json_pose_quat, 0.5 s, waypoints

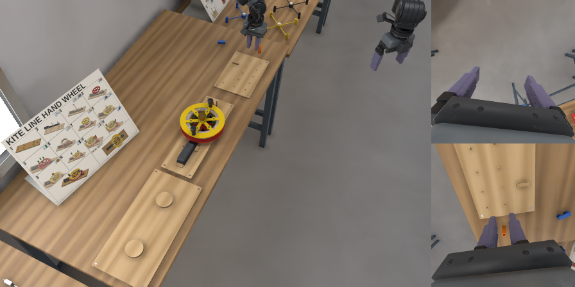R -15 -306 895, 0 0 -100, -70 -72 0, 26. L 463 -18 1118, 0 0 -100, 0 100 0, 94. Base. Camera 1260 -938 2097, -55 20 -81, 34 94 0
{"right": {"position": [-0.015, -0.306, 0.895], "rotation": [0.001, 0.927, -0.376, 0.002], "gripper": 0.026}, "left": {"position": [0.463, -0.018, 1.118], "rotation": [0.000, 0.000, -1.000, 0.000], "gripper": 0.094}, "base": [0.000, 0.000, 0.000]}

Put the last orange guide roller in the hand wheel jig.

{"right": {"position": [-0.066, -0.243, 0.884], "rotation": [0.001, 0.898, -0.439, 0.001]}, "left": {"position": [0.463, -0.018, 1.117]}}
